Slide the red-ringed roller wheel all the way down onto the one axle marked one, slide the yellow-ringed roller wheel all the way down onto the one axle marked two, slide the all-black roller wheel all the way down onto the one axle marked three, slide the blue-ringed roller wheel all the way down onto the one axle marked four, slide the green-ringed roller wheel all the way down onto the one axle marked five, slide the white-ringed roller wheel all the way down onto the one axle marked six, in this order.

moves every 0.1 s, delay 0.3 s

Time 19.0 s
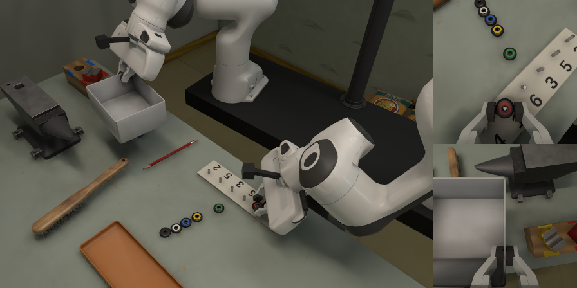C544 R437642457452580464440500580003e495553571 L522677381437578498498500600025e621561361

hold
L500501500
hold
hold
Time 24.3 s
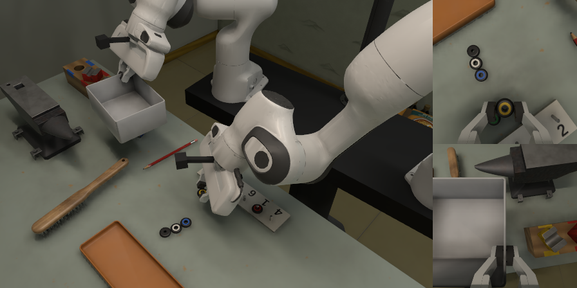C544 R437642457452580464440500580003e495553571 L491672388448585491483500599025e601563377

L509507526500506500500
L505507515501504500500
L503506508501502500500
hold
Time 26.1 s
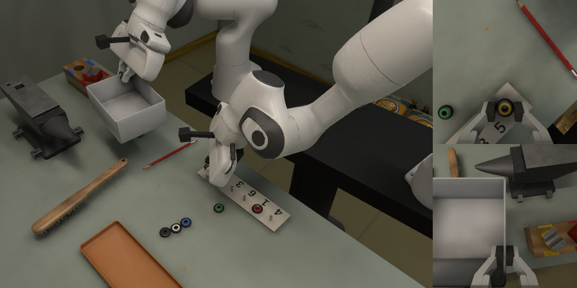C544 R437642457452580464440500580003e495553571 L493675408457590500499500600025e599563380

hold
hold
L500500500
hold
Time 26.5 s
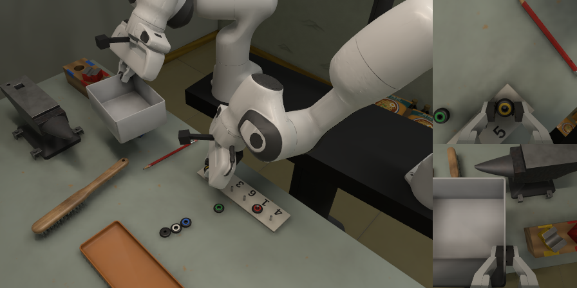C544 R437642457452580464440500580003e495553571 L493677409456590500499500600025e598564380

hold
L500503500
L500506500
L500506500
L500504500500500500510
L500502500
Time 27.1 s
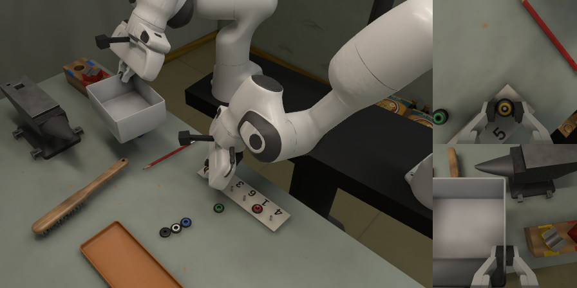C544 R437642457452580464440500580003e495553571 L493678409456590500499500600025e597565380

L500501500
hold
hold
hold
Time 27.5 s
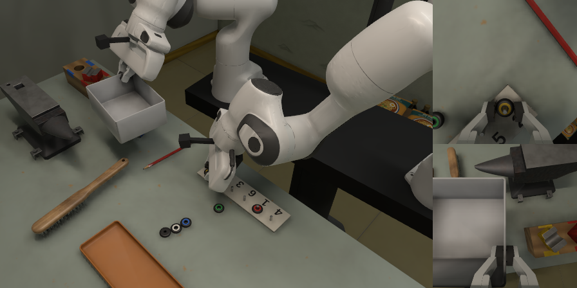C544 R437642457452580464440500580003e495553571 L493680408456590500499500600025e596566380

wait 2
L499492497500499501500
L497484493499497502508
L492481485499495502500
L488483476500495502500
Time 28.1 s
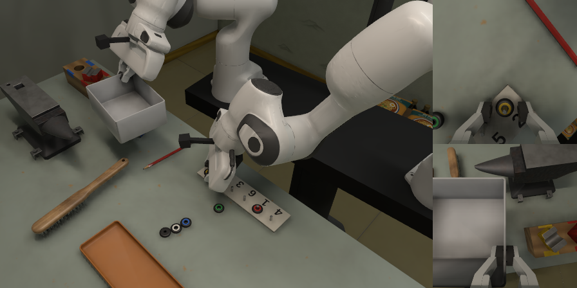C544 R437642457452580464440500580003e495553571 L493680409456590500499500600035e596566380

L483486464500494504500
L480490458499493504500
L479496456499493504500
L479499455499493505500
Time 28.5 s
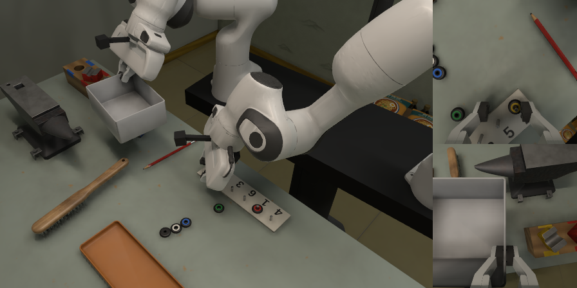C544 R437642457452580464440500580003e495553571 L490672402454589496492501600043e599563380

L479503455499493505500
L479506458500493505500
L484508467500494504500
L490508478499496503500
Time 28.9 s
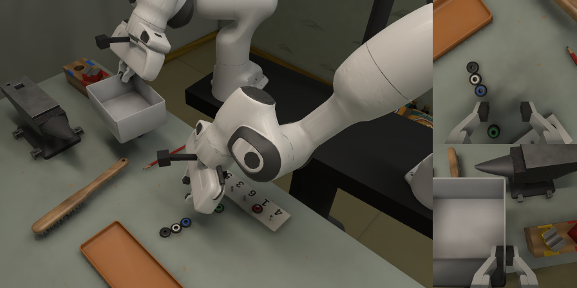C544 R437642457452580464440500580003e495553571 L481670382449585490482501598043e598567375

L494506490499498502500
L497505495500499502500
L499503498500499501500
hold
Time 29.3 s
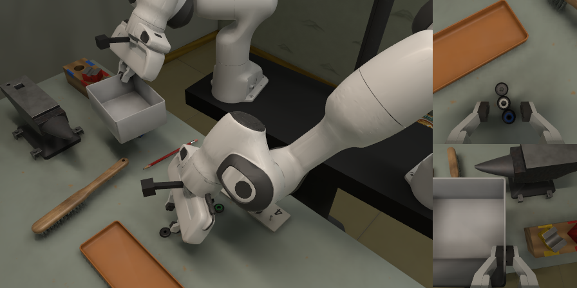C544 R437642457452580464440500580003e495553571 L474672368446583485474500597043e595574371

hold
hold
L494507499
L488513498
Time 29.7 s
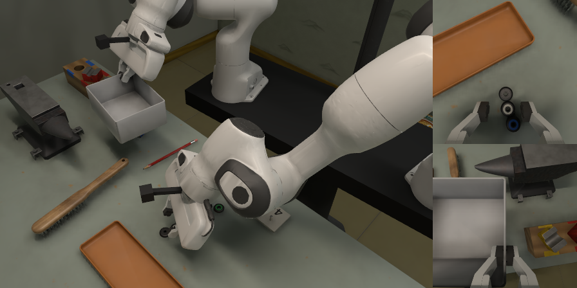C544 R437642457452580464440500580003e495553571 L473674366445582484472500596043e594575371

L491517499
L496513499
L498509500
L499506500
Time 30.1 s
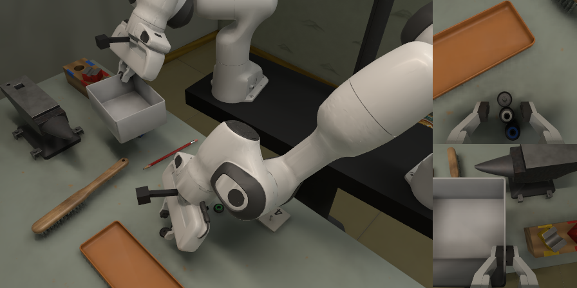C544 R437642457452580464440500580003e495553571 L471677366445582484472500596043e591578371

L500502499
hold
hold
L500500500500500500460
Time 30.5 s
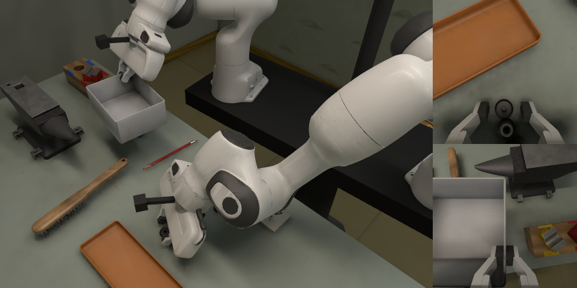C544 R437642457452580464440500580003e495553571 L469682366445582484472500596043e589582370

L500500500500500500460
L500500500500500500460
hold
hold
L500500500500500500470
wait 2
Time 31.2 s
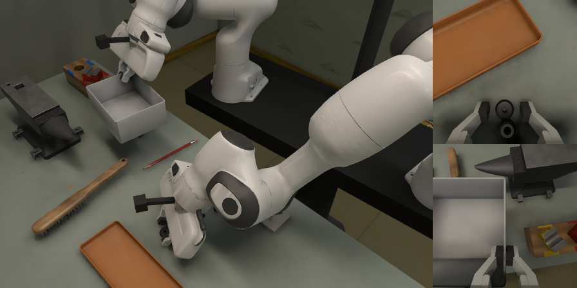C544 R437642457452580464440500580003e495553571 L469682365445582484472500596030e589582370

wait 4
L503492502500502500500
L507484505500503500500
L515479511500503500500
L525483518500505499500
L534486523500506499500
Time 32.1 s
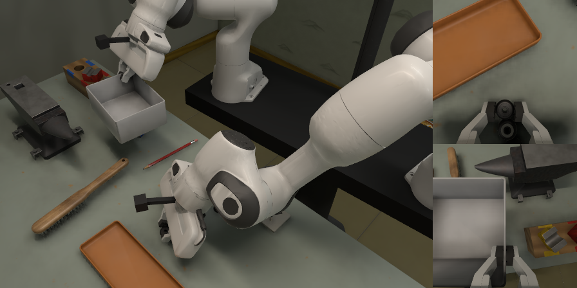C544 R437642456452580464440500580003e495553571 L470681366445582485473500596025e590581370

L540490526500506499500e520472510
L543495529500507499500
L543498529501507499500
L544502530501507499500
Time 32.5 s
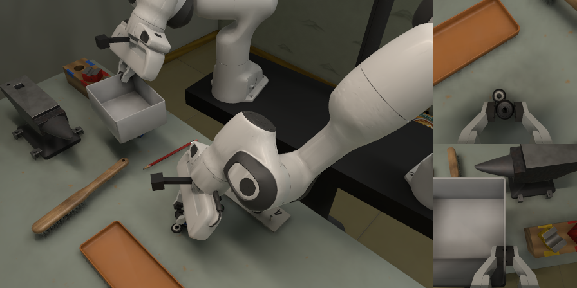C544 R437642457452580464440500580003e495553571 L480672373443582488480500598025e597570374

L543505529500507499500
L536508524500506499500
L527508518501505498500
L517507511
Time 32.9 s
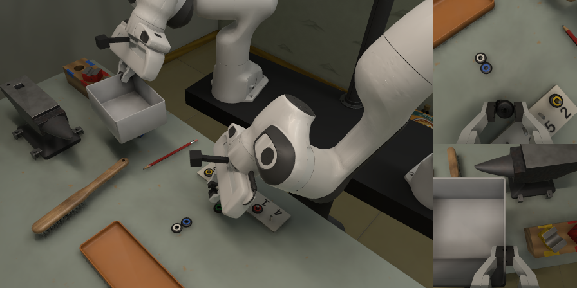C544 R437642457452580464440500580003e495553571 L496670384442581493488500599025e604559379

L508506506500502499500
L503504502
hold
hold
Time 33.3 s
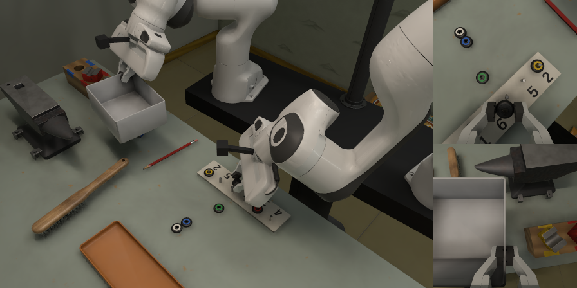C544 R437642457452580464440500580003e495553571 L511673394442582498496500600025e609557378

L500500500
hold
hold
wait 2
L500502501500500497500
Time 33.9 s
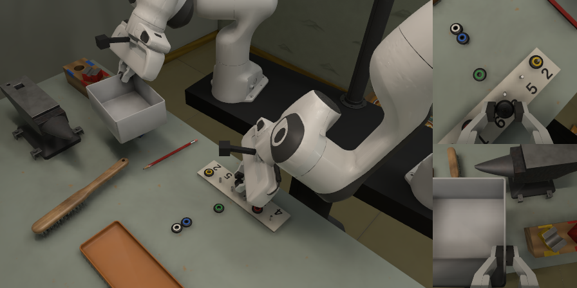C544 R437642457452580464440500580003e495553571 L511674395443582499498500600025e609557378

L498502501500500494500
L496501502500500493500e493496519
L494499500500499494500
L494498499500499494500
L494498498500499494500e504497501
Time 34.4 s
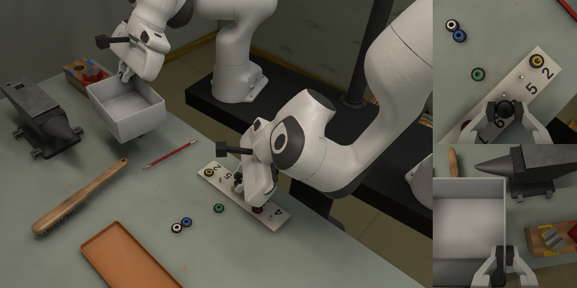C544 R437642457452580464440500580003e495553571 L511674395448585499498500600025e607556382

L497499498500499494500e504499496
L496500499500500495500e502501495
L496503501e498503496
L496504500
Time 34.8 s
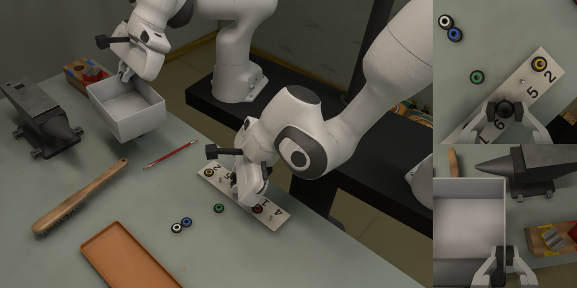C544 R437642457452580464440500580003e495553571 L509675394457590499497500600025e607555385

L499504500
L500503500
L500504500
L500504500
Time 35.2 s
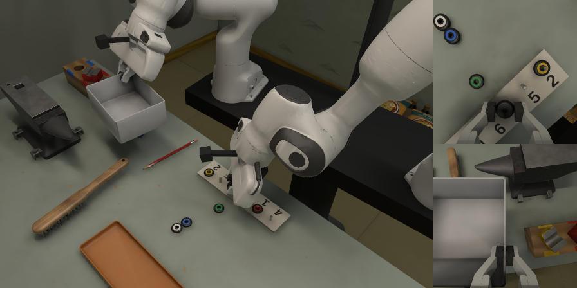C544 R437642457452580464440500580003e495553571 L507676394460592499497500600025e607556383

hold
hold
hold
L500504500
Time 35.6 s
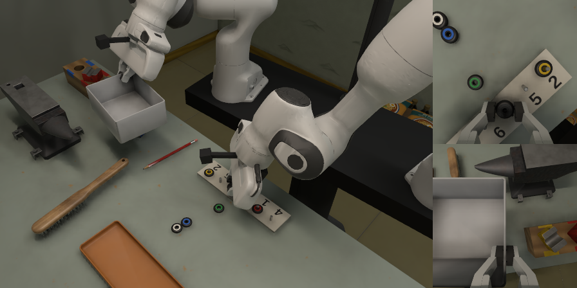C544 R437642457452580464440500580003e495553571 L507677394460592499497500600025e605557383

L500507500
L500506500
L500503500500500500510
L500502500
hold
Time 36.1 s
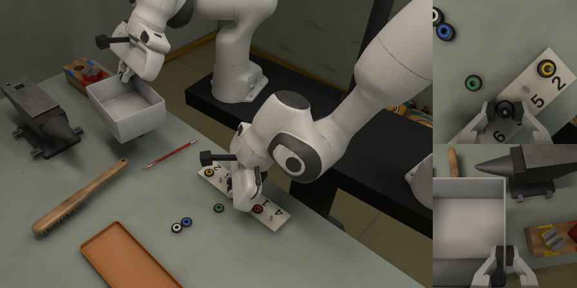C544 R437642457452580464440500580003e495553571 L507679394460592499497500600025e604558383

hold
hold
hold
L499492499499498501500
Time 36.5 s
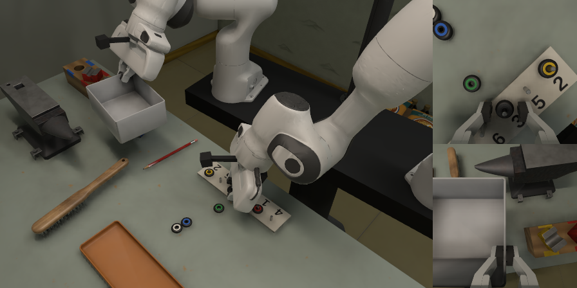C544 R437642457452580464440500580003e495553571 L507680394460592499498500600035e603558383

L496484496499496502508
L490480491499495503500
L484481484499493504500
L475485477499491506500
L469491472499491506500
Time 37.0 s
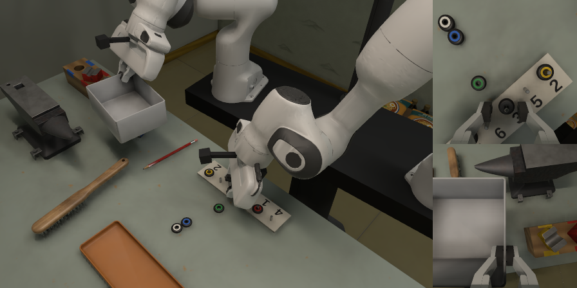C544 R437642457452580464440500580003e495553571 L506675393459591497494501600035e605556385

L467499469499490506500
L469503470499490507500
L476507478499493506500
L484509485499496505500
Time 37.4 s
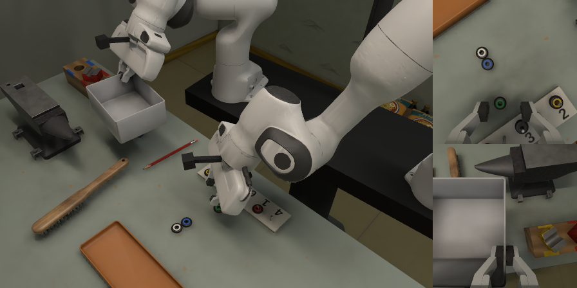C544 R437642457452580464440500580003e495553571 L496670384453588491482501598043e604557385

L491507493499497503500
L496505497
L499502499
hold
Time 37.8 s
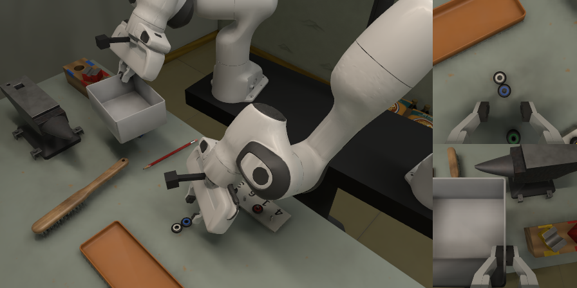C544 R437642457452580464440500580003e495553571 L485673373447583483470500595043e596564384

hold
L500500500500500501500
L500500500
hold
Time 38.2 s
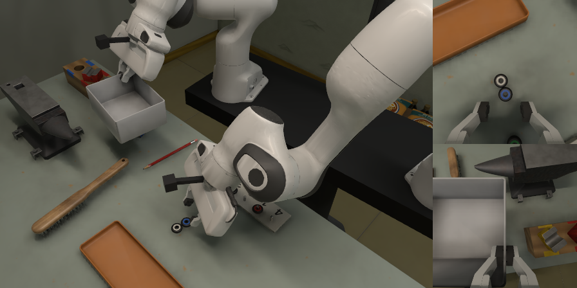C544 R437642457452580464440500580003e495553571 L484674373447583483469500595043e594565385

L499501500
L494507498
L491513497
L493515498
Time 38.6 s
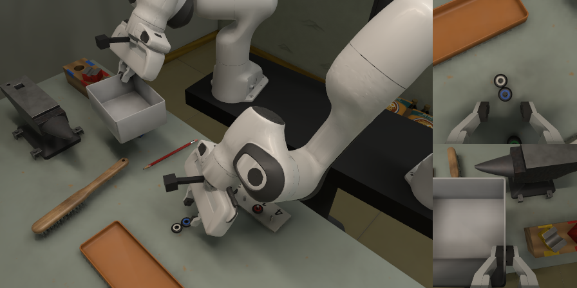C544 R437642457452580464440500580003e495553571 L484674373446582483469500595043e594566385

L496513499
L498509499
L499505499
hold
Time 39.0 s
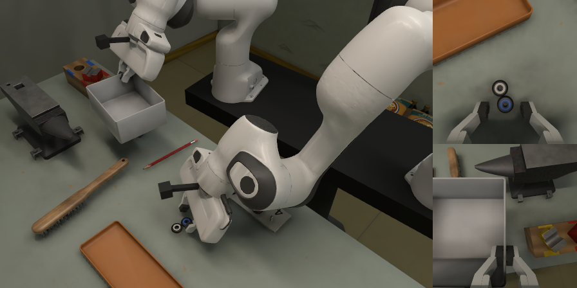C544 R437642457452580464440500580003e495553571 L481679372446583483469500595043e590570384

hold
hold
L500500500500500500460
L500500500500500500460
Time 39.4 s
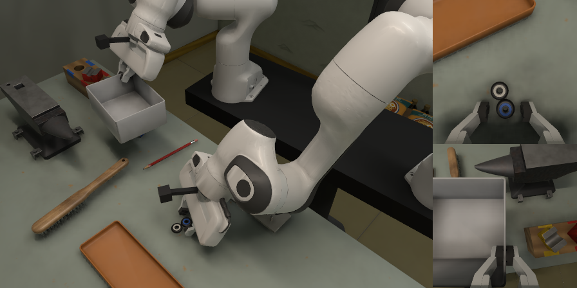C544 R437642457452580464440500580003e495553571 L481681372446582483469500595043e589572384

L500501500500500500460
hold
L500500501500500500475
hold
L500500500
hold
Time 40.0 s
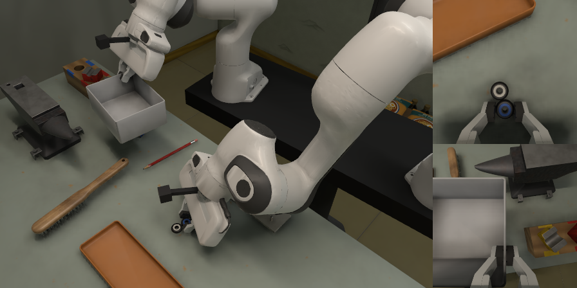C544 R437642457452580464440500580003e495553571 L481682372446582483469500595025e589572384

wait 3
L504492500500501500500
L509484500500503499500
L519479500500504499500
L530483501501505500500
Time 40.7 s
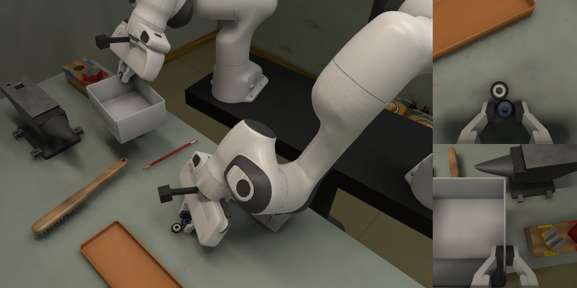C544 R437642457452580464440500580003e495553571 L481682372446582483469500595025e589572385

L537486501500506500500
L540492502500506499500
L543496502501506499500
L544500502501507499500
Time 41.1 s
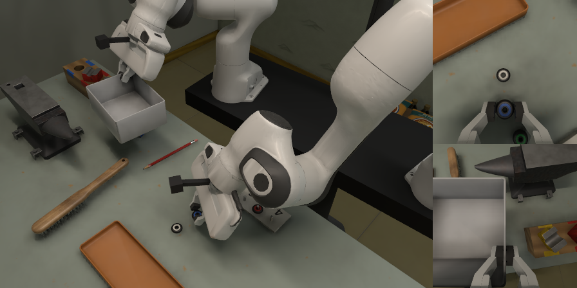C544 R437642457452580464440500580003e495553571 L489674372445582486475500597025e596564385

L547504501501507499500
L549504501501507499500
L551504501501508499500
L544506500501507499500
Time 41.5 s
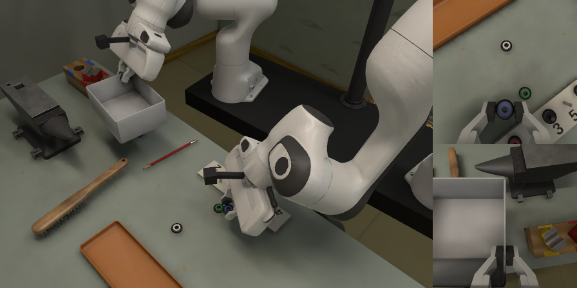C544 R437642457452580464440500580003e495553571 L504670373444582490483500598025e606557381

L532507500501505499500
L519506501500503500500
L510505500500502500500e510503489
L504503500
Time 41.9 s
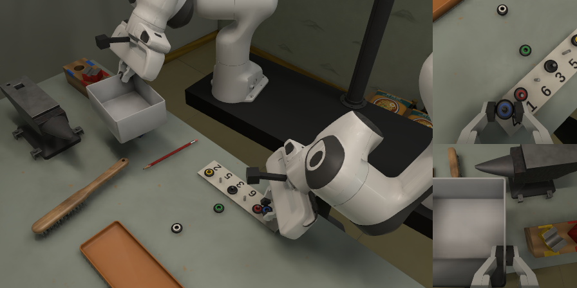C544 R437642457452580464440500580003e495553571 L527672373443582497495500600025e621554371

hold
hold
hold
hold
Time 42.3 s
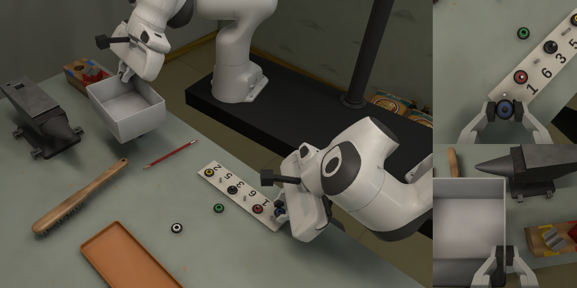C544 R437642456452580464440500580003e495553571 L533674374444583499498500600025e626555367

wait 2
L494501500500500504500
L488502500500500508500e516519468
L490502499500500507500e514518471
L494502499e507512483
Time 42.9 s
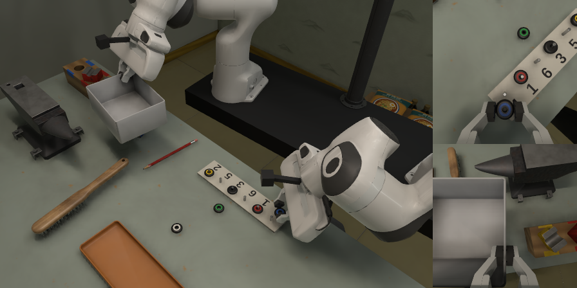C544 R437642457452580464440500580003e495553571 L533674374443582499498501600025e626555367

L496503500e503508490
L499504499e502506493
L501504500e502505494
L500504501
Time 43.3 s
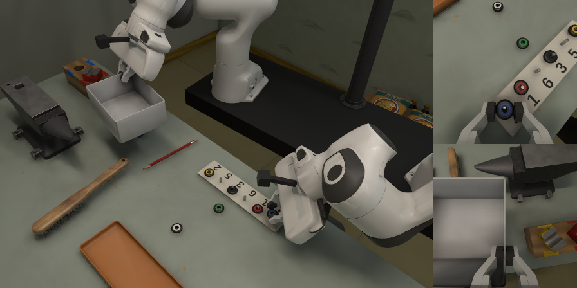C544 R437642457452580464440500580003e495553571 L529675374437578499498500600025e630561357

L500503500
hold
hold
L500504500
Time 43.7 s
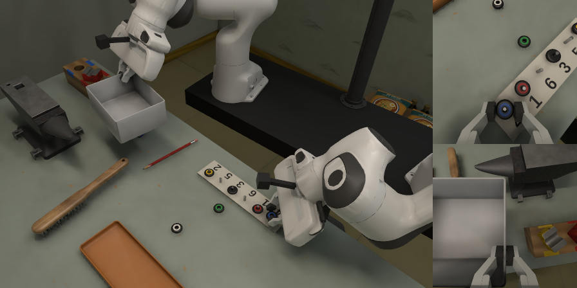C544 R437642457452580464440500580003e495553571 L529677373437578499498500600025e631563355

L500507500
L500506500
L500504500500499500510
hold
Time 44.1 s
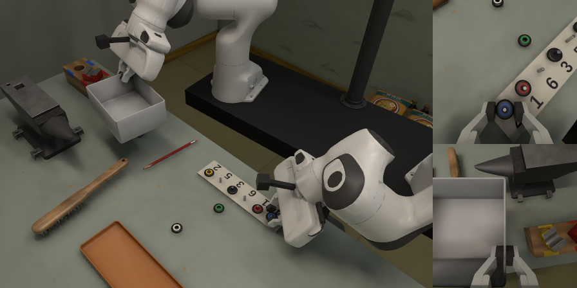C544 R437642457452580464440500580003e495553571 L529678373437578499498500600025e631564354

L501501500
hold
hold
hold
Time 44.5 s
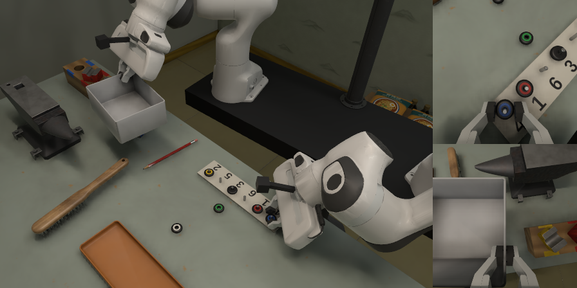C544 R437642457452580464440500580003e495553571 L529679373437578498497500600025e630565353

hold
hold
L498493500501499499500
L496486501501497498508
L490481504500496497500
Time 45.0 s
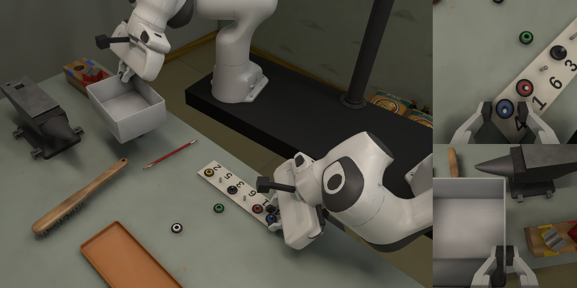C544 R437642457452580464440500580003e495553571 L529680373437578498497500600035e631565353

L483481507500494497500
L472485511500493496500
L465490514501492496500
L461497514500491497500
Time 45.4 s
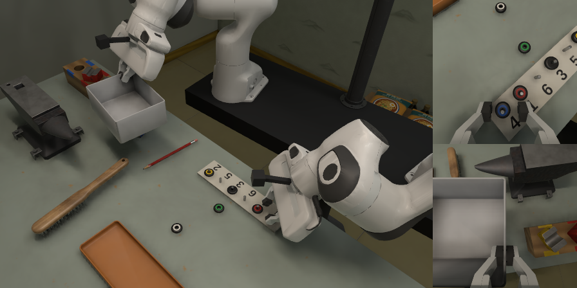C544 R437642457452580464440500580003e495553571 L526673374440580496492499600036e628560360

L464504513500491497500
L472509511500493497500
L482509508499495498500
L491507504
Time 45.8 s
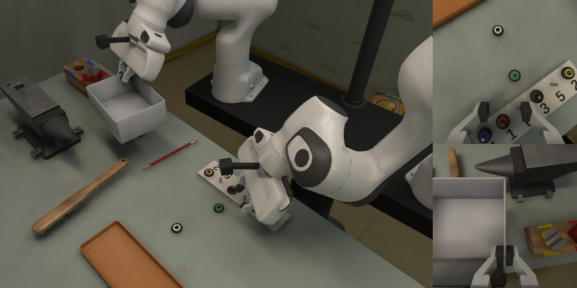C544 R437642457452580464440500580003e495553571 L512670379445583490481499598043e616556372

L496505502500499500500
L500503499
hold
L500501500
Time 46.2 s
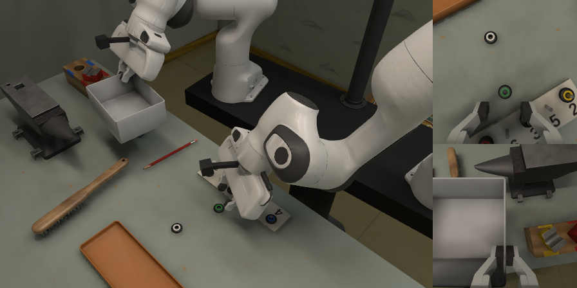C544 R437642457452580464440500580003e495553571 L503674383449585486473500596043e609560372

hold
L499501500
L495507499
L490513498e491514489
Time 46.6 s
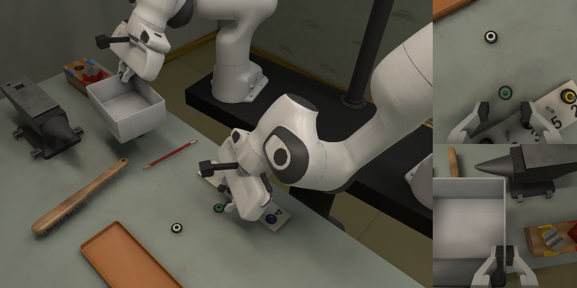C544 R437642457452580464440500580003e495553571 L503674383449585486473500596043e609560372

L491515498e491515489
L496513498
L499509500
L500505499
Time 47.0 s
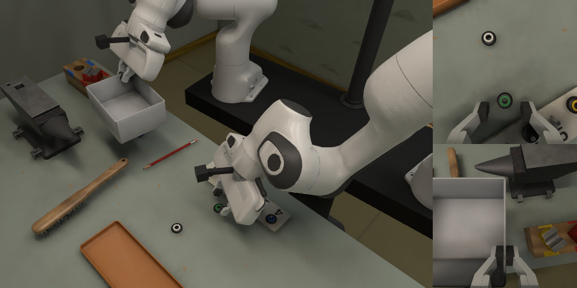C544 R437642456452580464440500580003e495553571 L500678382449585486473500596043e607564369

hold
hold
L500500500500500500460
L500501500500500500460
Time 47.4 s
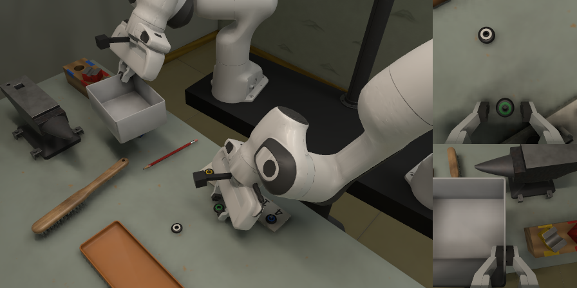C544 R437642457452580464440500580003e495553571 L500682382449585486473500596043e605567367

L500501500500500500460
hold
hold
L500500500500500500475
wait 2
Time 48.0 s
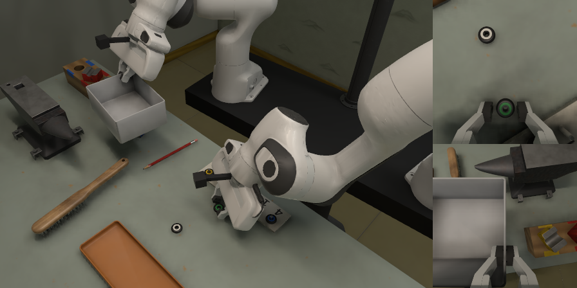C544 R437642457452580464440500580003e495553571 L500682382449585486473500596025e605567367

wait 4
L500493501500501500500
L501484503500504500500
L503478510500507500500
L505479518500508499500
L507484529500509500500
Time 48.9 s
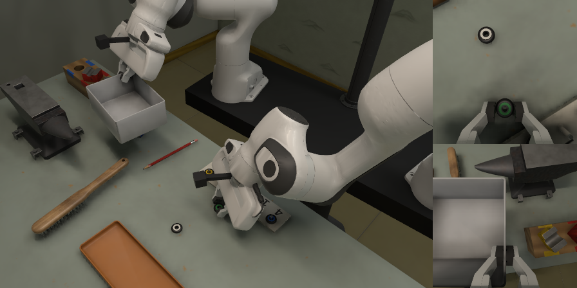C544 R437642457452580464440500580003e495553571 L500682382449585486473500596025e605567367

L509491536500510500500
L509500533500509500500
L506505524500507500500
L504508513500504500500
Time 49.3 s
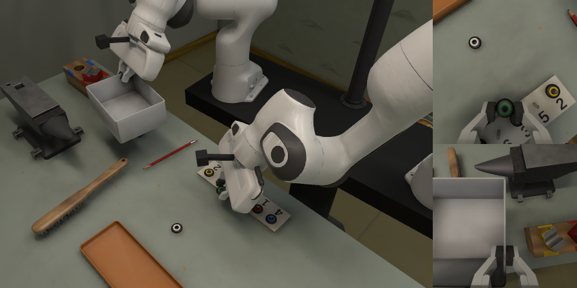C544 R437642457452580464440500580003e495553571 L502672390448585492486500599025e609560372

L501506506500502500500
L500503502
hold
hold
